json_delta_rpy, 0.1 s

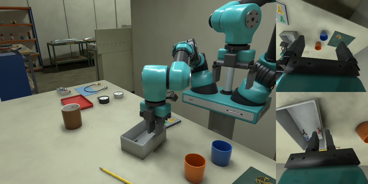R 797 75 79, 0 1 -100, -16 99 1, 22. L 605 239 245, 0 0 -100, 0 100 0, 94. Camera 1231 455 435, -64 -68 -35, -72 69 -3

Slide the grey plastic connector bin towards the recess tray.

{"right": {"position": {"x": -0.1, "y": 0.1, "z": -6.8}}}
